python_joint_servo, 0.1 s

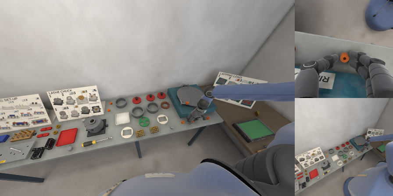R joints 87 76 -121 113 -59 -14 28, 522 -545 24, 0 0 -100, -11 99 0, 32, tips 0 -28 176, 15 26 179, -15 26 178. Torso joints 834. Base. Head -12 46. Camera 134 -27 847, 68 -14 -72, -21 -98 -1
arm.servo_j([1.522, 1.325, -2.113, 1.976, -1.021, -0.238, 0.481])
arm.gripper.move(0.032)
arm.move_thumb(0.000, -0.028, 0.176)
arm.move_index(0.015, 0.026, 0.179)
arm.move_middle(-0.015, 0.026, 0.178)
torso.move(0.834)
base.move(0.000, 0.000, 0.000)
head.move(-0.211, 0.803)

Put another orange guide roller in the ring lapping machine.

arm.servo_j([1.521, 1.323, -2.122, 1.975, -1.007, -0.245, 0.478])
head.move(-0.208, 0.804)
